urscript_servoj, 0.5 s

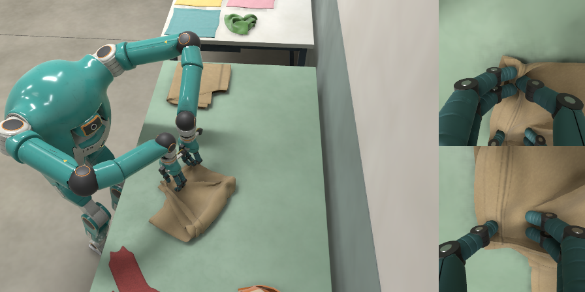R joints 110 30 -84 86 -89 80 -95, 485 42 825, 0 0 -100, 100 -10 0, 34, tips 0 -26 146, 12 25 147, -12 25 147. L joints 123 60 -111 107 -79 61 60, 484 161 828, -1 0 -100, 100 -9 -1, 0, tips 0 13 143, 12 -2 144, -12 0 142. Torso joints 411. Base. Camera 1157 -623 2099, -37 54 -75, 84 54 -3
servoj([1.9228, 0.5212, -1.4606, 1.4960, -1.5598, 1.3963, -1.6593]) # right
rq_move(186) # right
set_thumb([0.000, -0.026, 0.146]) # right
set_index([0.012, 0.025, 0.147]) # right
set_middle([-0.012, 0.025, 0.147]) # right
servoj([2.1485, 1.0510, -1.9322, 1.8589, -1.3753, 1.0640, 1.0559]) # left
rq_move(255) # left
set_thumb([0.000, 0.013, 0.143]) # left
set_index([0.012, -0.002, 0.144]) # left
set_middle([-0.012, 0.000, 0.142]) # left
set_torso([0.411])
set_base([0.000, 0.000, 0.0000])

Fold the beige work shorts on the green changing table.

servoj([1.9111, 0.5140, -1.4675, 1.4867, -1.5704, 1.3855, -1.6629]) # right
rq_move(197) # right
set_thumb([0.000, -0.021, 0.146]) # right
set_index([0.012, 0.021, 0.146]) # right
set_middle([-0.012, 0.021, 0.146]) # right
servoj([2.1479, 1.0507, -1.9319, 1.8564, -1.3740, 1.0648, 1.0537]) # left
set_thumb([0.000, -0.010, 0.130]) # left
set_index([0.012, 0.016, 0.135]) # left
set_middle([-0.012, 0.013, 0.135]) # left
